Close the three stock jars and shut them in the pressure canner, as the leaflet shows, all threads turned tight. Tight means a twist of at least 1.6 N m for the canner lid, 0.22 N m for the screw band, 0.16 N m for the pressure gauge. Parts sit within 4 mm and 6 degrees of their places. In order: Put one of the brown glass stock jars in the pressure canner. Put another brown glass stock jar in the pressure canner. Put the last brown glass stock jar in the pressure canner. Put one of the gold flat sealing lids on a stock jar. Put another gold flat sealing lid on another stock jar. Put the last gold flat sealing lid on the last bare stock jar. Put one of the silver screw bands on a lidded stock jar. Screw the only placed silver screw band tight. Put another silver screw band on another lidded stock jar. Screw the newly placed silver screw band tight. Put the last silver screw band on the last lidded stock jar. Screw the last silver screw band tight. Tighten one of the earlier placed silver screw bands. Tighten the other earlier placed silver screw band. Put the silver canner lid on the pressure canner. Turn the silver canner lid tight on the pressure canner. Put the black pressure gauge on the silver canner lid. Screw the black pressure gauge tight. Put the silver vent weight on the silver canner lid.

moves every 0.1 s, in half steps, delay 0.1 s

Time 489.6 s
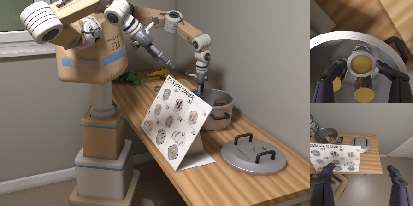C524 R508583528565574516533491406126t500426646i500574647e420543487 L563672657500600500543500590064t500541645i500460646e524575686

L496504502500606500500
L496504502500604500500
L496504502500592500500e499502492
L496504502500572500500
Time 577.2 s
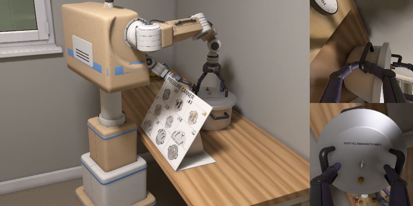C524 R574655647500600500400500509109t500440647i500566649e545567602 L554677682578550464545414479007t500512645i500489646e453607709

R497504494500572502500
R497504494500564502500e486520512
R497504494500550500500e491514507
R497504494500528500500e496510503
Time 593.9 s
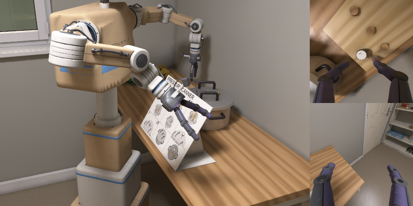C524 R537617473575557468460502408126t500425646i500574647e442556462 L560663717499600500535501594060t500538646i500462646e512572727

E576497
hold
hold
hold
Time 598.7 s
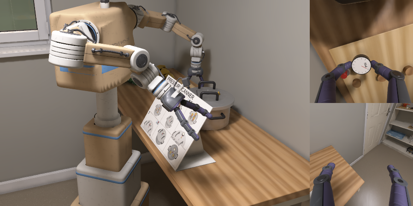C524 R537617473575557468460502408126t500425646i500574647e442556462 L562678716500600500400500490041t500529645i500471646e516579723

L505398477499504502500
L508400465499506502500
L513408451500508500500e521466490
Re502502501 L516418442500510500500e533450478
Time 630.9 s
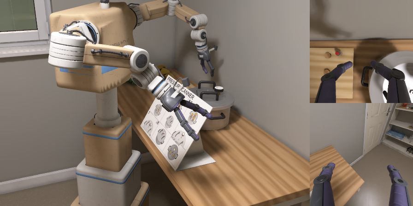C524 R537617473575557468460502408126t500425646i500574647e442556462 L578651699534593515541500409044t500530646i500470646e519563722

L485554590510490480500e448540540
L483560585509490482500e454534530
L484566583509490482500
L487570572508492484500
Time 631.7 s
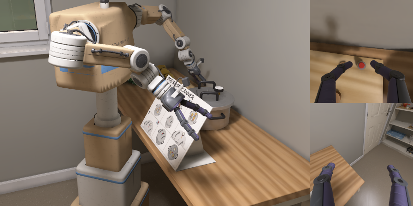C524 R537617473575557468460502408126t500425646i500574647e442556462 L574678728549582530551500414044t500530646i500470646e510576729

hold
L498500496
hold
hold
hold
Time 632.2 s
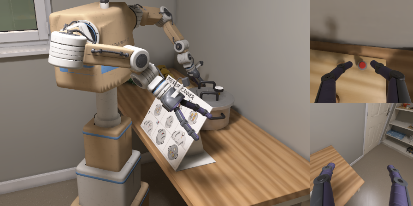C524 R537617473575557468460502408126t500425646i500574647e442556462 L574680728549582529551500414044t500530646i500470646e510577728

hold
L499498497
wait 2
L497510498
L497526498
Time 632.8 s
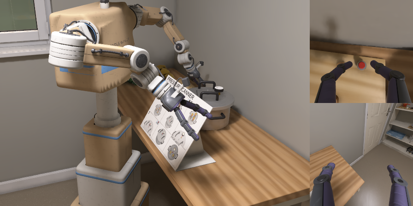C524 R537617473575557468460502408126t500425646i500574647e442556462 L574681728550582529551500414044t500530646i500470646e511577727

L498534499
L498536499
L497532498
L496522500
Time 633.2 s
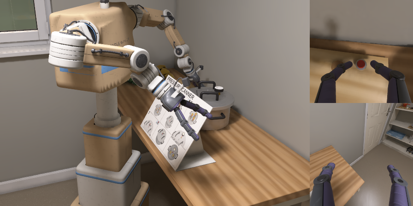C524 R537617473575557468460502408126t500425646i500574647e442556462 L574689728549582529551500414044t500530646i500470646e515582724

L497510501
hold
hold
hold
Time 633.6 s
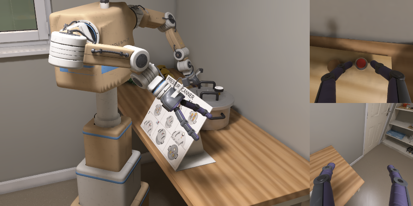C524 R537617473575557468460502408126t500425646i500574647e442556462 L574691728549582529551500414044t500530646i500470646e516583723

hold
hold
L497496501
hold
L497496501
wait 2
Lt500495500i500506500
Lt500489500i500512500
L498498499t500489500i500512500
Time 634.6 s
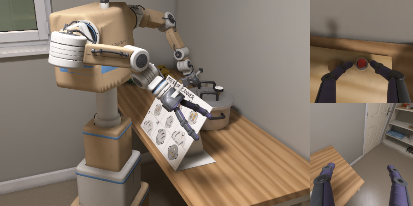C524 R537617473575557468460502408126t500425646i500574647e442556462 L574691728549582529551500414035t500526646i500475647e515583723

Lt500497500i500501500
Lt500498499i500505498
Lt500494497i500512495
Lt500490496i500517494
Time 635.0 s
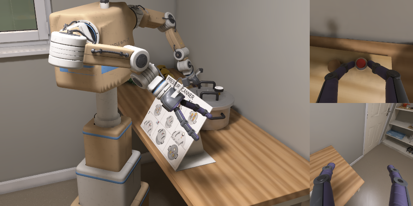C524 R537617473575557468460502408126t500425646i500574647e442556462 L574691728549582529551500414026t500522646i500479646e515583723

hold
L498494499t500489497i500516495
L498478499
L498460499
L498442492
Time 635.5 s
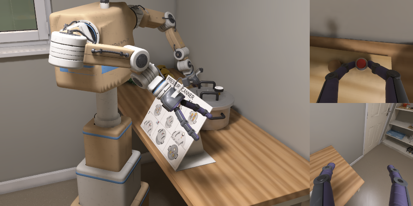C524 R537617473575557468460502408126t500425646i500574647e442556462 L574689728549582529551500414024t500521646i500480646e514581725

L501424484
L506412466500502500500
L508408448500506500500
L509410434500506500500
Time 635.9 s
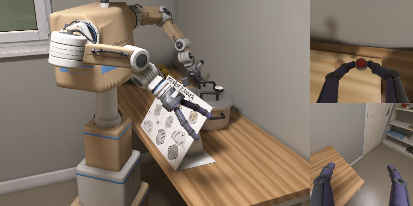C524 R537617473575557468460501408126t500425646i500574647e442556462 L575673722550582528550500413024t500521646i500480646e508574730

L508414424500506500500
L508420414500508500500
L505430411502508501500
L503434404502508501500e566484453
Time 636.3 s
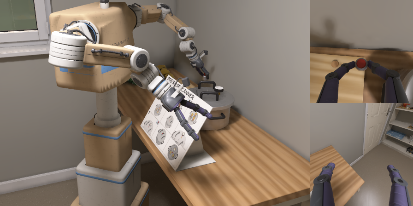C524 R537617473575557468460501408126t500425646i500574647e442556462 L577655705552582525544499410024t500521646i500480646e513570727

L499440402500508500500e572474444
L496448400500508500500e578466431
L494452396500508500500e580450413
L489458393502508501500e577438395
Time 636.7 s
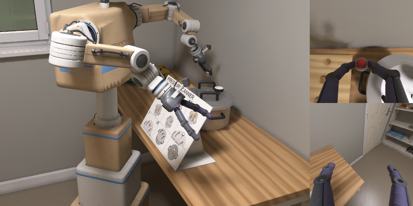C524 R537617473575557468460501408126t500425646i500574647e442556462 L577644684553582521538499408024t500521646i500480646e528563713

L485466390502510501500e567428381
L479478389502510501500e555430371
L476490394500508500500e540444369
L477510411500508500500e526466379
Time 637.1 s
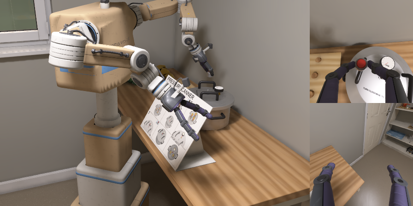C524 R537617473575557468460502408126t500425646i500574647e442556462 L573638660555582518531500405024t500521646i500480646e540549686

L481526430499506502500e517492404
L487534458499504502500e512516441
L490536482
L495522497
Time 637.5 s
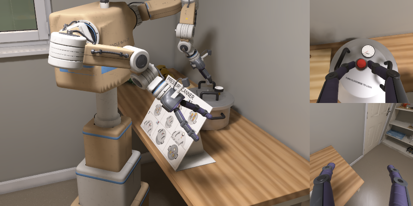C524 R537617472575557468460502408126t500425646i500574647e442556462 L570644647555582516528500404024t500521646i500480646e543550670

L497506501
hold
hold
hold
hold
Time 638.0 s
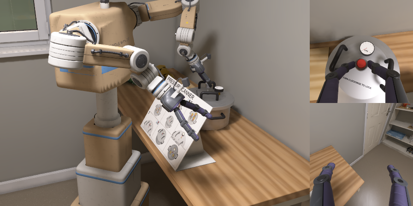C524 R537617473575557468460502408126t500425646i500574647e442556462 L570646646555582516527500404024t500521646i500480646e543551670

L498498503
hold
hold
L498496503
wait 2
L498500503
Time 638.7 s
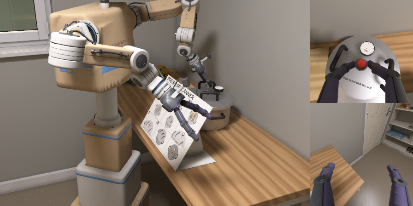C524 R537617473575557468460502408126t500425646i500574647e442556462 L570647647555582516527500404024t500521646i500480646e543551670

L498504503
L496508502
L497508501
L499508502
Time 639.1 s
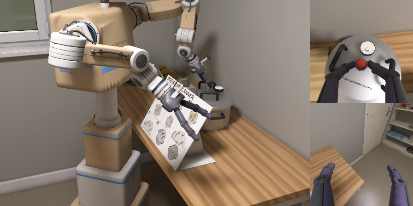C524 R537617473575557468460502408126t500425646i500574647e442556462 L570648647555582516527500404024t500521646i500480646e544553670

L498508503
L496508502
L496508502
L498510503
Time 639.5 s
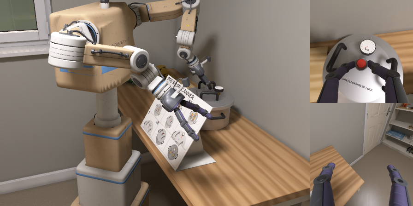C524 R537617473575557468460502408126t500425646i500574647e442556462 L570651647555582516527500404024t500521646i500480646e544555670

L498508503
L496508502
L496510502
L498508503
